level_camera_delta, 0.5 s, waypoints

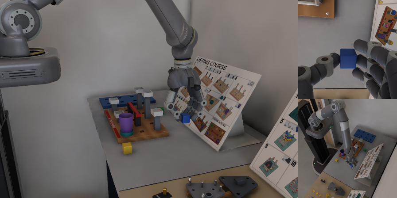R 127 366 902, 7 100 2, 94 -7 33, 26, tips 0 -25 176, 30 19 177, 0 25 179, -30 22 177. Base. Camera 1282, 0 32 95, 100 1 0

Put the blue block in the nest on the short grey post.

R430440570500500501485t500505498i500500500m500492498r500500499 B499500500
